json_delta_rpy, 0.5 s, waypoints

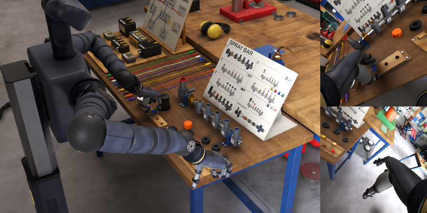R 335 -470 1021, 0 0 -100, 100 1 0, 96, tips 15 -12 123, 24 105 124, 6 106 125, -10 40 66, -22 39 59. L 422 145 891, 1 0 -100, -100 -1 -1, 25, tips 15 -26 124, 24 -67 125, 6 -67 125, -9 -40 66, -22 -39 60. Base. Camera -232 -1348 1985, 35 76 -55, 89 -45 -5

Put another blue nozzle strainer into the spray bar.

{"right": {"position": {"x": 0.0, "y": -0.2, "z": -0.1}, "thumb": {"thumb_x": -0.2, "thumb_y": 0.3, "thumb_z": 0.1}, "index": {"index_x": -0.7, "index_y": 0.2, "index_z": -0.1}, "middle": {"middle_x": -0.2, "middle_y": 0.0, "middle_z": 0.0}, "ring": {"ring_x": 0.0, "ring_y": 0.1, "ring_z": -0.1}, "little": {"little_x": 0.1, "little_y": 0.0, "little_z": -0.1}}, "left": {"position": {"x": 0.5, "y": -0.2, "z": 0.1}, "rotation": {"roll": -0.1, "pitch": -0.2, "yaw": -0.1}, "grip": 0.14, "thumb": {"thumb_x": 0.1, "thumb_y": -5.8, "thumb_z": 0.0}, "index": {"index_x": 0.0, "index_y": 7.0, "index_z": 0.1}, "middle": {"middle_x": 0.0, "middle_y": 7.1, "middle_z": 0.1}, "ring": {"ring_x": 0.0, "ring_y": 0.0, "ring_z": -0.8}, "little": {"little_x": 0.1, "little_y": 0.0, "little_z": 0.0}}, "base": {"forward": -0.2, "left": 0.0, "turn_left": 0.0}}
